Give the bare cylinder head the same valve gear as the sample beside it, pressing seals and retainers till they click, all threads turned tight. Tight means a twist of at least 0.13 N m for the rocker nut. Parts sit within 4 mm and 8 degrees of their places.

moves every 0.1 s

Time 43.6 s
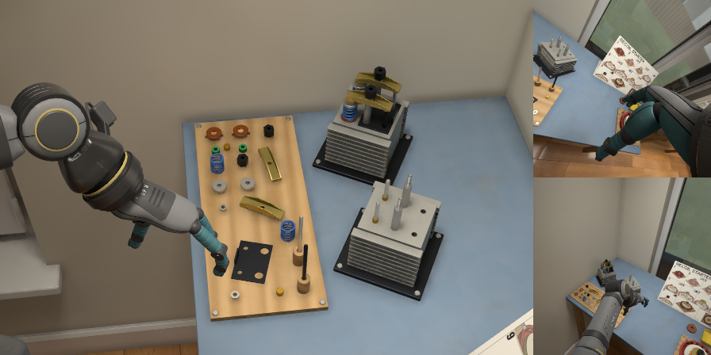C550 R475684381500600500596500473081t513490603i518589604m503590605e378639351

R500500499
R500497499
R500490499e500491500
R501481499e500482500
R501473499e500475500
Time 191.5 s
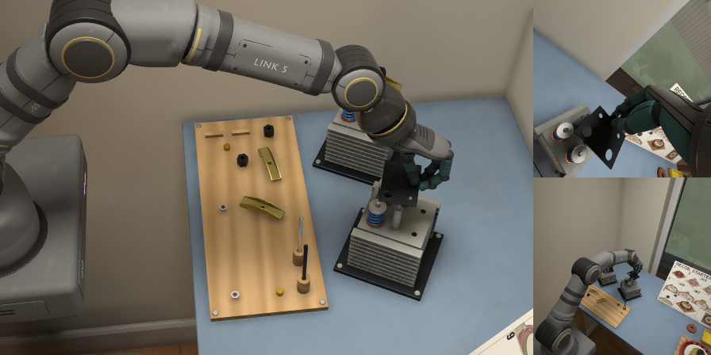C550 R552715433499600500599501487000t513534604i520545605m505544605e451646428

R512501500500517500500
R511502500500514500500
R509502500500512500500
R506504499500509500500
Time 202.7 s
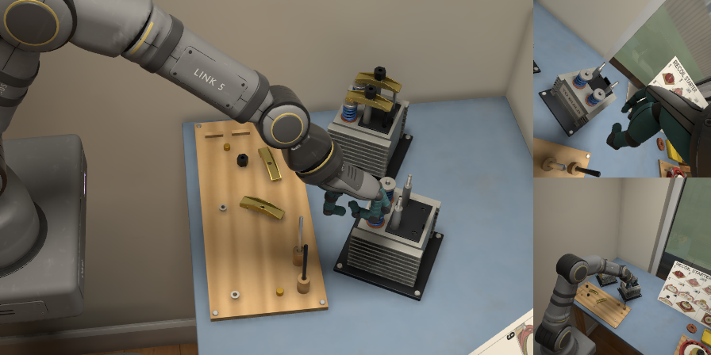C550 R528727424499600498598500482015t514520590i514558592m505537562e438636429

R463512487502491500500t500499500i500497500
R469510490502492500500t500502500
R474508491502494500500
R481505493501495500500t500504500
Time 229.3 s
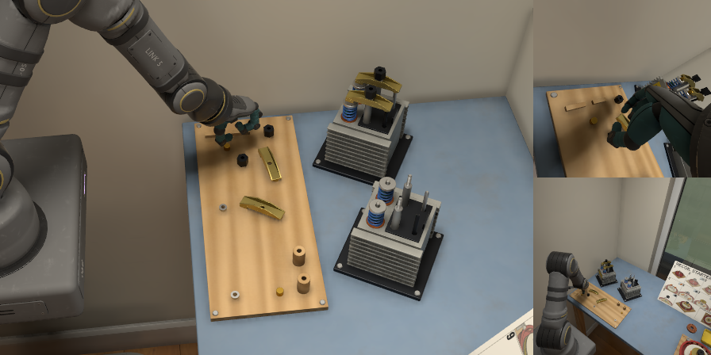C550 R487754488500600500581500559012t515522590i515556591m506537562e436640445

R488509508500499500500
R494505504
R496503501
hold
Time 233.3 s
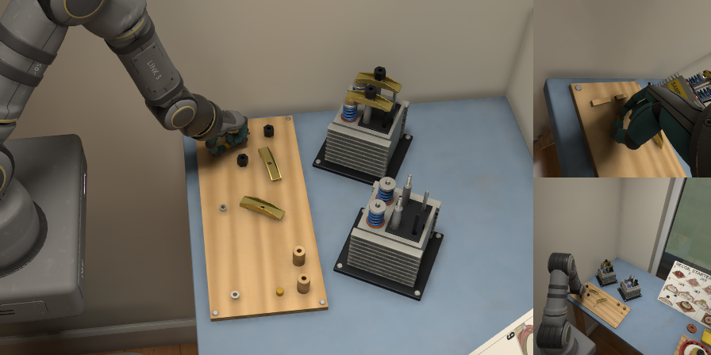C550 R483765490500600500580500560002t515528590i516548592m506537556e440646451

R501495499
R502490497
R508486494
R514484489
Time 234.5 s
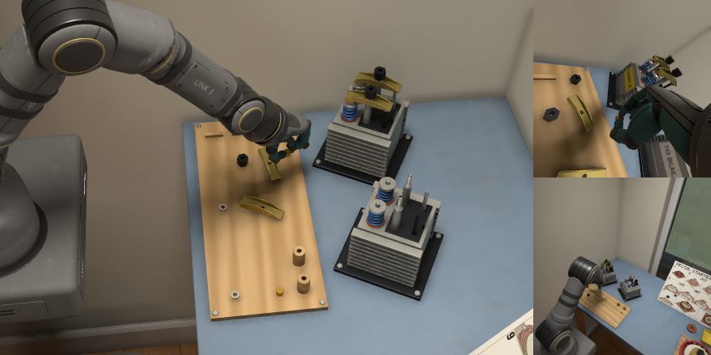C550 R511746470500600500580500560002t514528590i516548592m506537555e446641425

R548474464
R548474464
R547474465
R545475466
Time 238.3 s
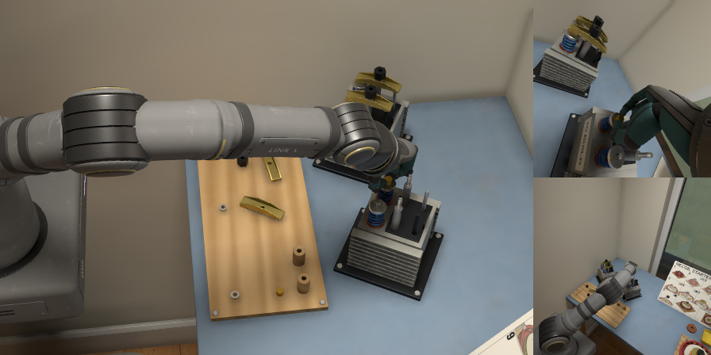C550 R545733445500600500580500560004t515526590i515548591m506537554e457658401

Rt500497500
hold
Rt500501500i499503500m500499504
Rm500500505
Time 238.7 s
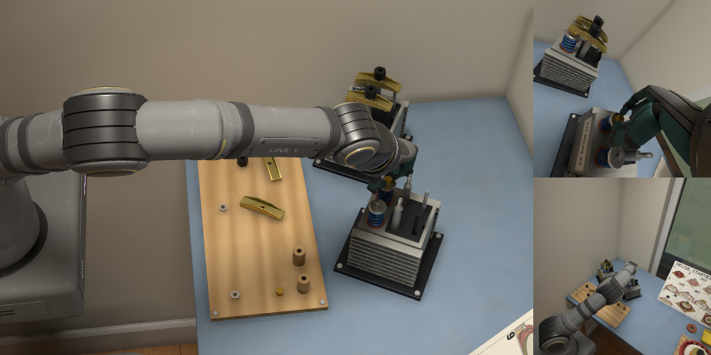C550 R545733445500600500580500560008t515524590i515551591m506537555e457658401

Rm500500505
Ri500501500m500500505
hold
hold
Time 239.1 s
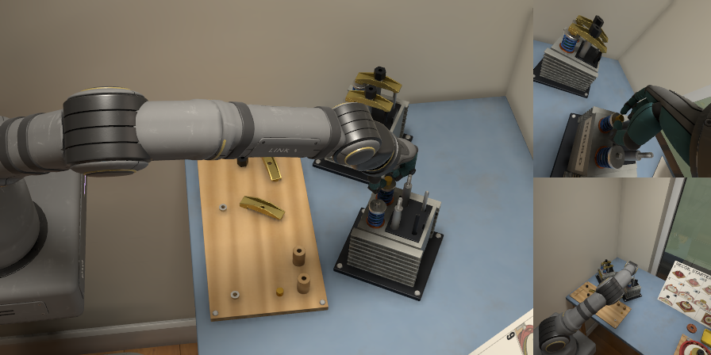C550 R545733445500600500580500560007t515525590i515553591m506536562e457658401

R499493500t500498500i500503500
R499487499500501500500t500497500
R496481497500504500500
R492482493500507500500
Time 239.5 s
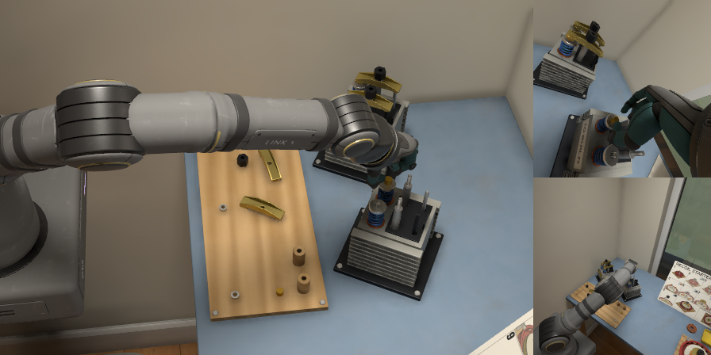C550 R544728445500600500582500558011t515523590i515556591m506536562e456656401

R486487490500511500500
R481495487500515500500
R477503484500518500500
R475507482500520501500
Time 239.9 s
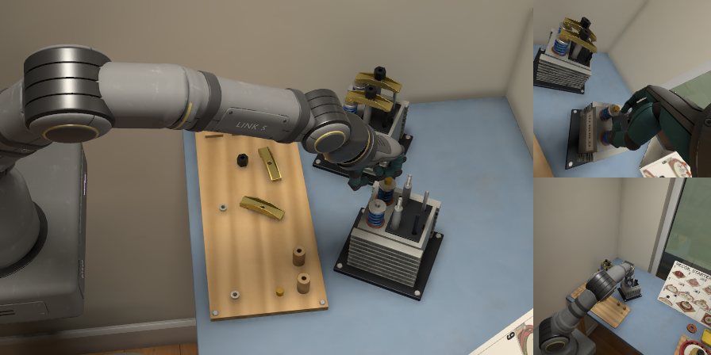C550 R537727440501600500591499541011t515523590i515556591m506536562e449646404

R474509481500521501500
R474510481500521501500
R475513481500521500500
R475517481499521500500
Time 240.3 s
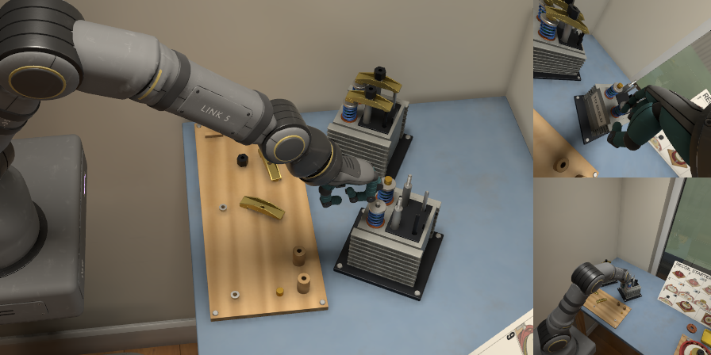C550 R528731433500600501599500516011t515522590i515556591m506536562e441638412

R475522481499521500500
R474525482500521501500
R474528481500521501500
R475528481500521500500
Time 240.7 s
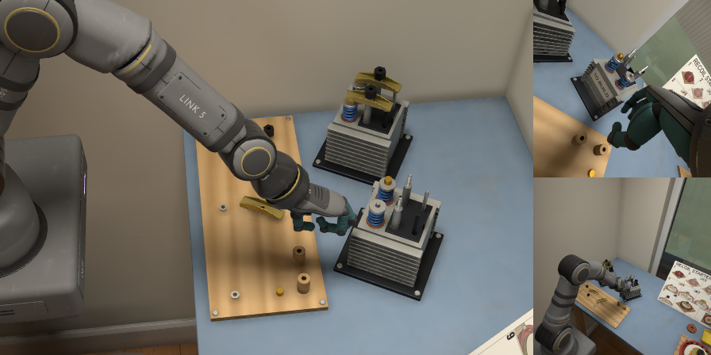C550 R518741427499600501600501490011t515522590i515556591m506536562e439636426

R476528481499521500500
R477526482499520500500
R479525483499518500500
R481522484499516500500
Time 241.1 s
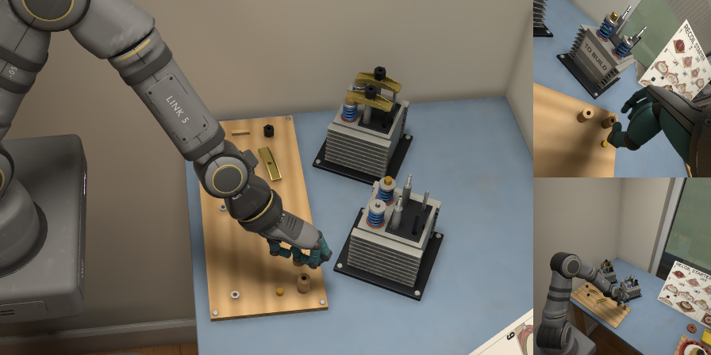C550 R511749422500600501595500469011t515522590i515556591m506536562e439640441

R484519486499513500500
R487515489499511500500
R490512492499508500500
R493509495499506500500
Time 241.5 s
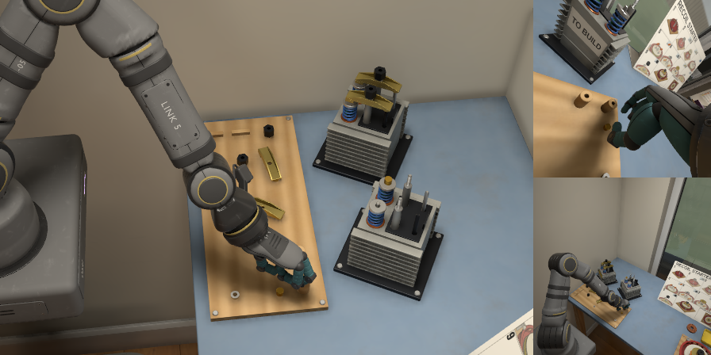C550 R505755417501600500589500455011t515522590i515556591m506536562e441645449

R496506497500504501500
R498503498
hold
R500500499
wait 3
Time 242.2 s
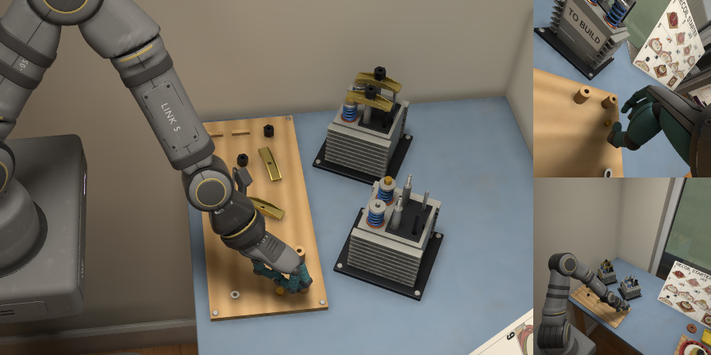C550 R504757417500600500588500453011t515522590i515556591m506536562e441646450

R500507499
R500513499
R500518499
R500517499
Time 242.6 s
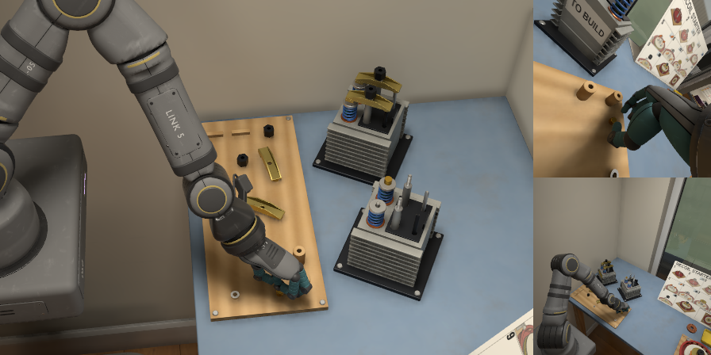C550 R504761417500600500588500453011t515522590i515556591m506536562e443648451

R500515499
R500511499
R500507500
hold
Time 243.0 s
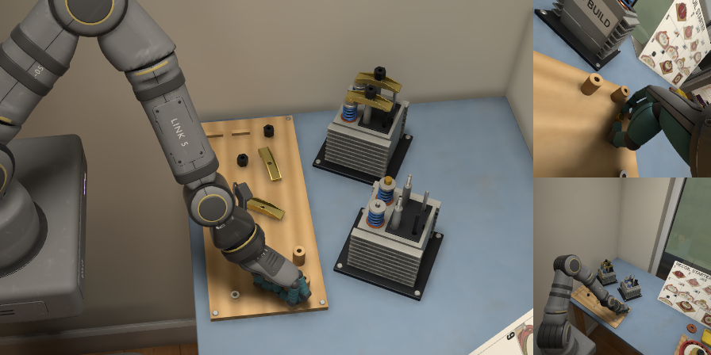C550 R504765417500600500588500453011t515522590i515556591m506536562e446652452

hold
hold
Rt500505500i500495500
hold
hold
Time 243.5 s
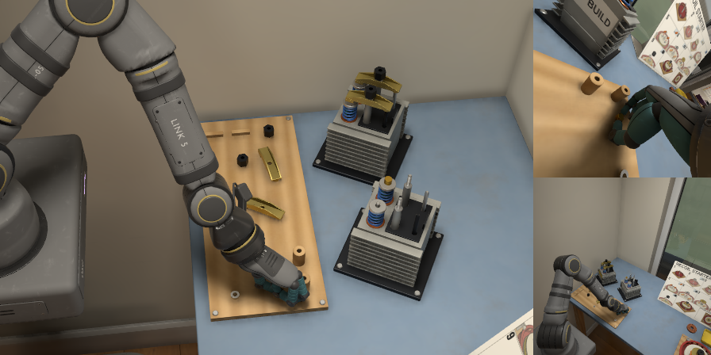C550 R504765417500600500588500453006t515526591i515552591m506536562e446652452

Ri501496500
Ri501496500
Rt500501500i501496500
Ri500499500
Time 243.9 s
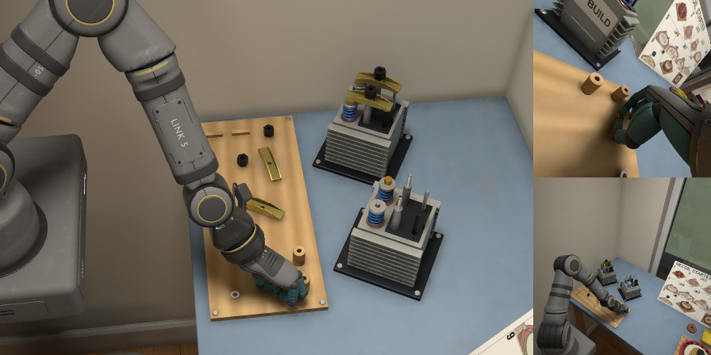C550 R504765417500600500588500453003t515527591i516549592m506536562e446652452

Rt500500499i500499499
Rt500502498i500498498m500500498
Rm500500497
Rt500504499i500496499
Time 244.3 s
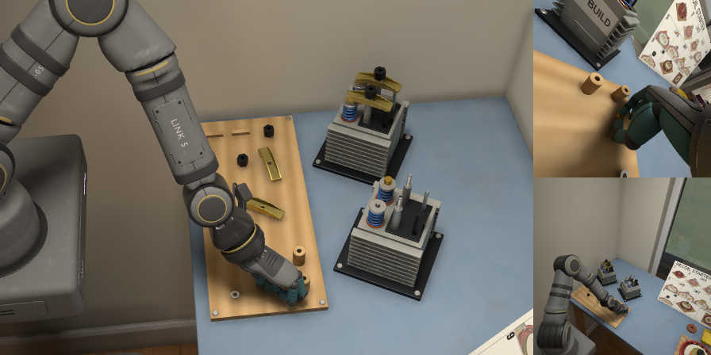C550 R504765417500600500588500453002t514528590i516548590m506536560e446652452

Rm500500497
Rt501503499m500500497
Rt501502500i501498500
Ri500498500
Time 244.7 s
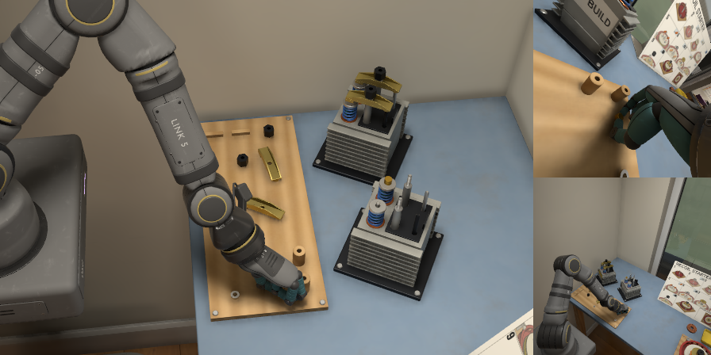C550 R504765417500600500588500453002t515528590i516548591m506536557e446652452

hold
R501497499t500502499i500498499
R500493499
R500486499
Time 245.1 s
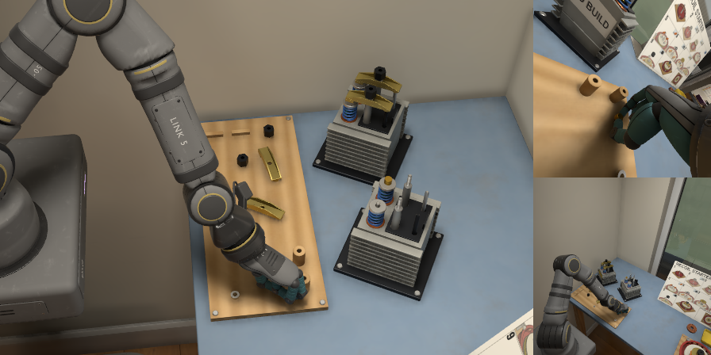C550 R504764417500600500588500453002t515528590i515548592m506536557e446651451

R500480500
R505474502
R511472505
R521470509500499500500
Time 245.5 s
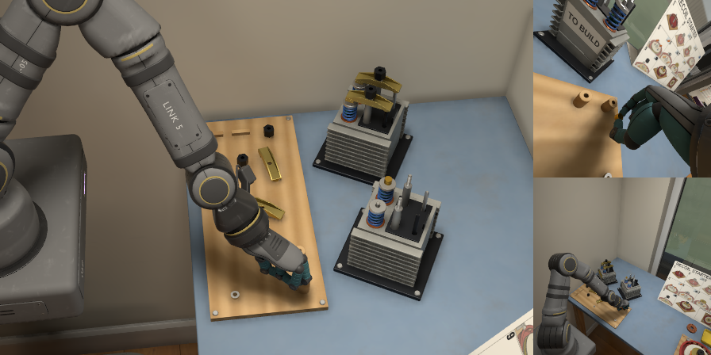C550 R506755418500600500588500453002t515528590i515548592m506536557e441646450

R529469513500498500500
R536467517500495500500
R539464519500492500500
R540462520500488500500
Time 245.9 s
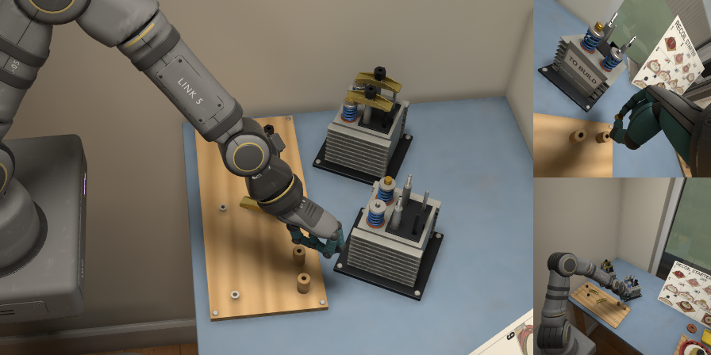C550 R519743424500600500591500459002t515528590i515548592m506536557e439642446

R539460519500484500500
R535460516500481499500
R530463513500479499500
R524469511501479499500
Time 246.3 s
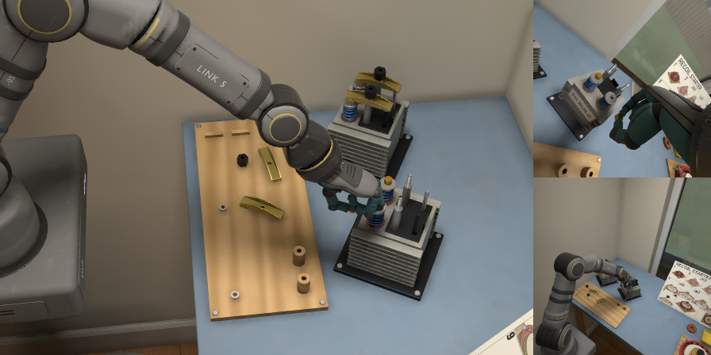C550 R531729430500600499598500481002t515528590i515548592m506536557e440638435

R520476509501479500500
R516482507501478500500t500503499i501496498
R513488506500478500500
R510493505501478500500m500501499
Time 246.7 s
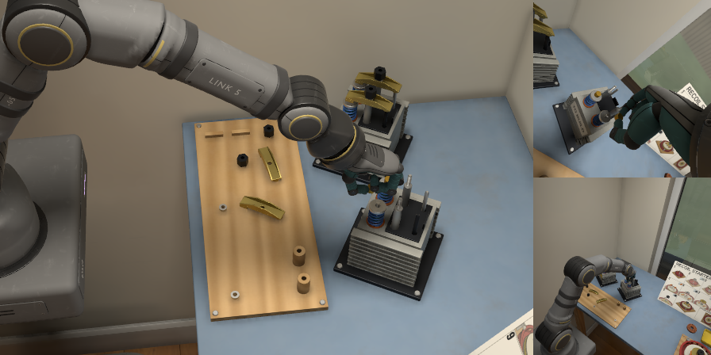C550 R537723432500600499600500508001t515528590i516547591m506536557e442638424

R509497504501479500500t500504499
R508499502501479500500t500503499
R506501502500478500500t500504499
R504501502500478500500t500502499i500498499
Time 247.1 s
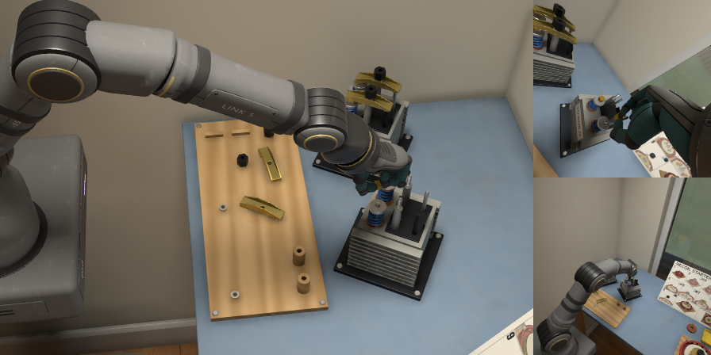C550 R539723434500600499594501534002t514528590i516547591m506537556e445641414

R503502502501479500500m500500501
R502502501501481500500
R502504500501483499500
R501506500500485499500
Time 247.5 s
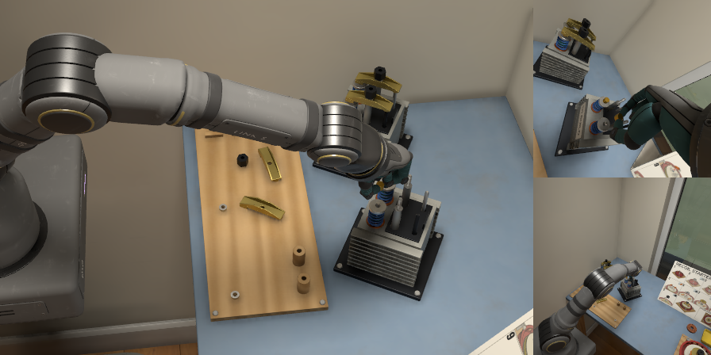C550 R540724434500600500584500555002t514528590i515547592m506537557e448645406

R501509499500487500500
R500510500500491500500
R500512500501495500500
R500511500501498500500
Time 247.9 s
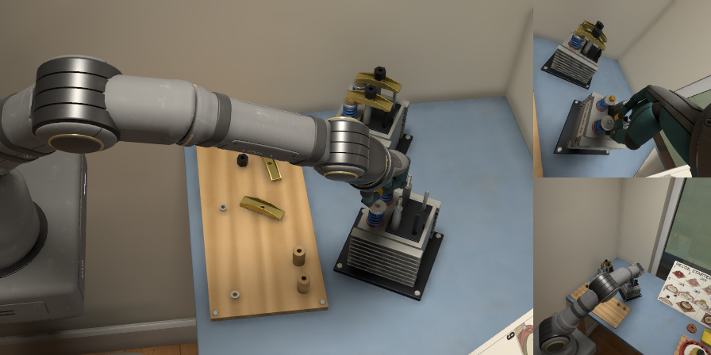C550 R540727434501600500577499563002t514528590i515547592m506537557e451649403

hold
R500504499
R500501500
hold
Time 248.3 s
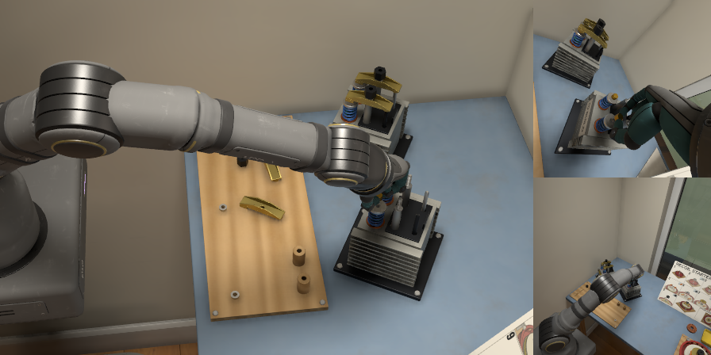C550 R540729434500600501577499564002t514528590i515547592m506537557e452650402

hold
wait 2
R500503499
R501507499
R501508499
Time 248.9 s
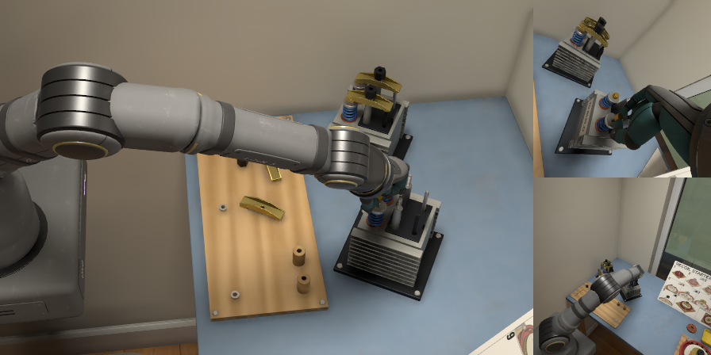C550 R540730434500600501577499564002t514528590i515547592m506537557e452651402

R501507500
R500506500
R499505500
R500503500
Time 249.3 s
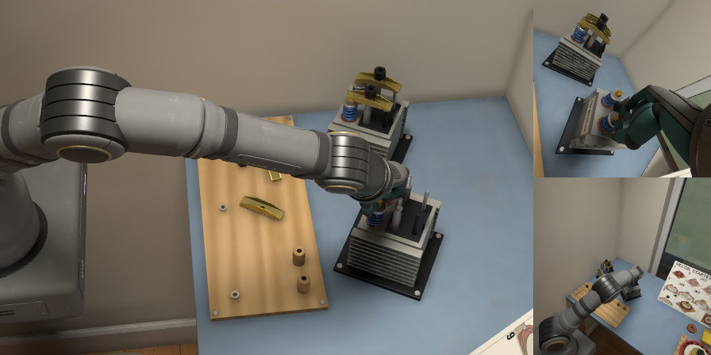C550 R540733434500600501577499564002t514528590i515547592m506537557e453652401

hold
hold
R500500499
hold
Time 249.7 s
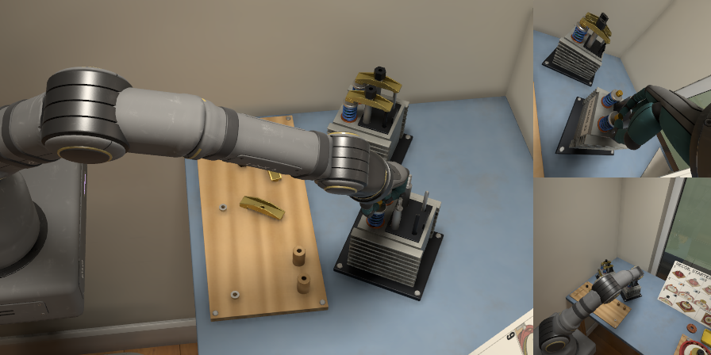C550 R541733434500600501577499564002t514528590i515547592m506537557e453652401

hold
hold
Rt500501500i500499500
Rt500499500i500499500
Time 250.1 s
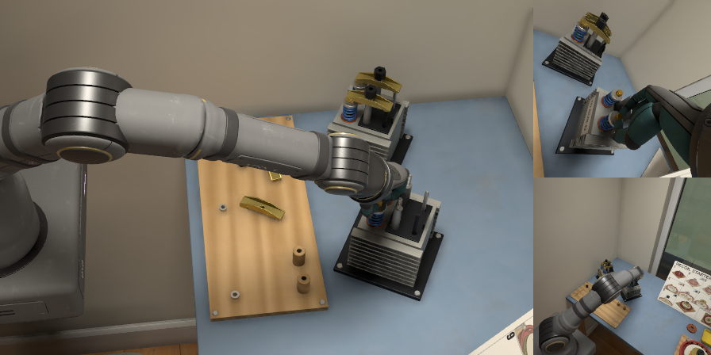C550 R541733434500600501577499564002t514528591i515548592m506537557e453652401

Ri500501500
Rt500498500i500502500
Rt500498500i500503500
Rt500497500i500503500
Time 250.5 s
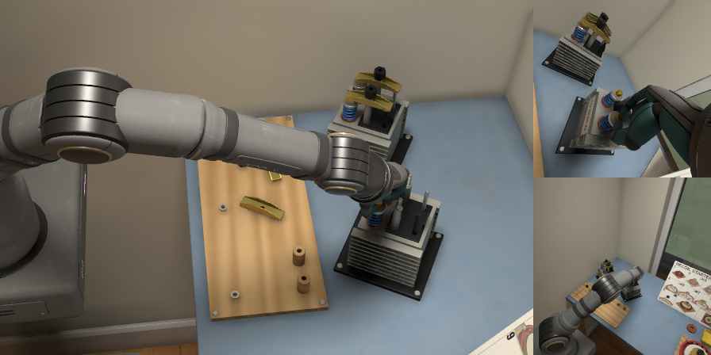C550 R541733434500600501577499564006t514525591i515550592m506537557e453652401

Rt500498500i499504500m500500501
Rt501500500m500499503
Rm500499504
Rt500501500m500500504
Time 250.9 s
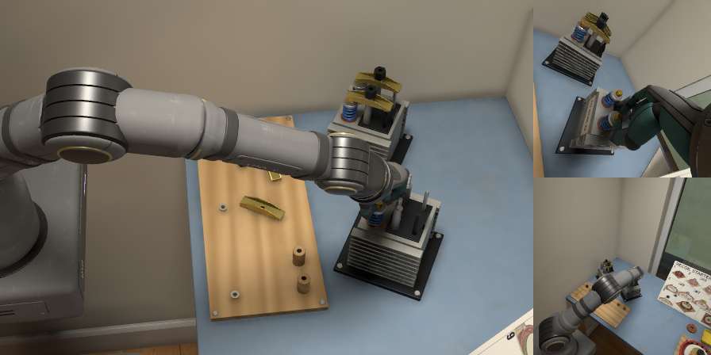C550 R541733434500600501577499564008t515525591i515553592m506536560e453652401

hold
hold
R500494500m499500501
R499489501
R494486506499501500500
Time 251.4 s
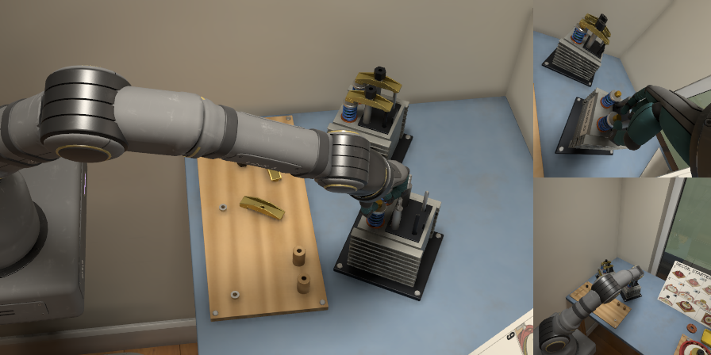C550 R541731434500600501577499564008t514525591i515553592m505537562e452651402

R488489513500503500500
R482497521500505500500
R478506526500506500500
R478511525500506501500
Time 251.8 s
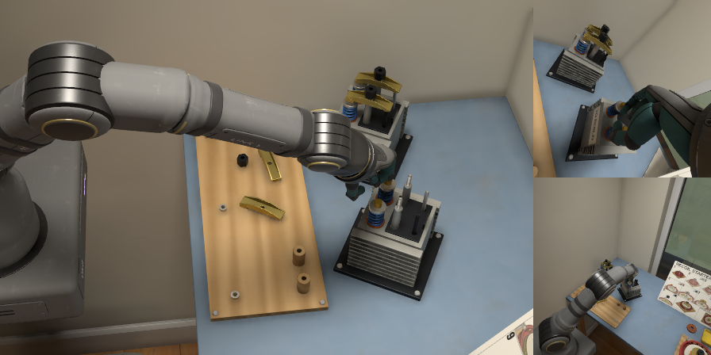C550 R535730440500600500580500560008t514525591i515553592m505537562e449646406

R482511521500505500500
R489507513
hold
hold
